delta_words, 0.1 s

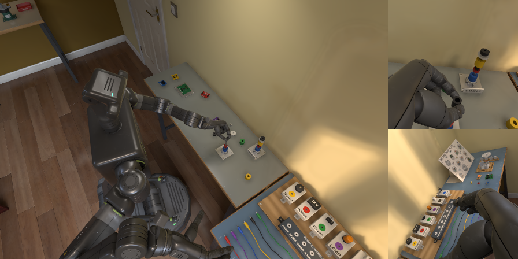R 51 642 94, 65 54 54, 62 4 -78, 96, tips 15 -12 123, 21 106 124, 4 106 125, -13 107 122, -28 104 102. L 167 958 595, 52 68 -51, -70 0 -72, 2, tips 16 -34 124, 16 -58 125, 6 -45 63, -10 -43 56, -22 -42 51. Base. Camera 1962, -1 83 56, 100 1 0

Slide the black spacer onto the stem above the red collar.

R right 0 tipaway 0 L down 6 away 1 close 2t502489496i502511496r500500500l501501501 B500500500
